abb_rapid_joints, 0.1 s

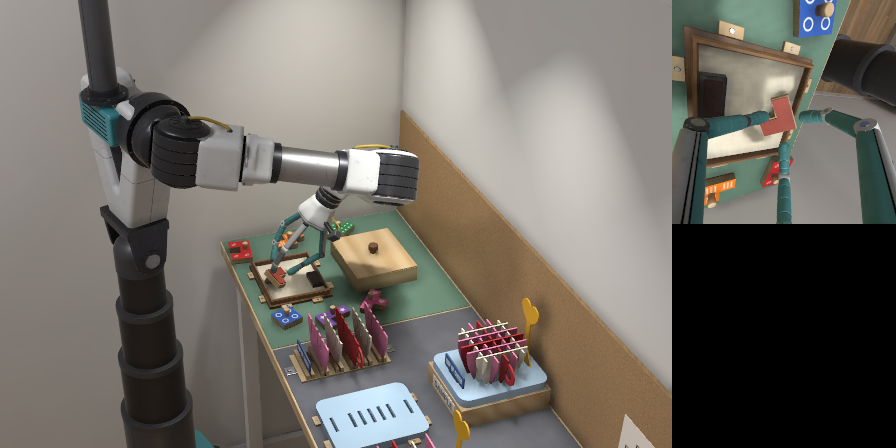R joints 80 33 -117 92 -64 59 78, 345 -11 58, -44 29 -85, -71 47 53, 44, tips 0 -28 200, 24 14 199, -24 14 200. Torso joints 472. Base. Camera -688 -1647 1375, 50 69 -53, 81 -59 0
MoveAbsJ [80.0,33.2,-117.3,92.2,-64.2,59.3,77.9], vmax, fine, tool0;
g_MoveTo 43.7;
Set_thumb [0.0,-28.2,199.5];
Set_index [24.4,14.3,199.5];
Set_middle [-24.4,14.3,199.6];
Set_torso [472.4];
Set_base [0.0,0.0,0.0];

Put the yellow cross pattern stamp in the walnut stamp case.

MoveAbsJ [79.3,32.2,-117.8,91.9,-65.2,58.5,78.4], vmax, fine, tool0;
g_MoveTo 43.9;
Set_thumb [0.0,-28.3,199.5];
Set_index [24.5,14.5,199.5];
Set_middle [-24.5,14.5,199.6];
Set_base [0.1,0.1,0.0];
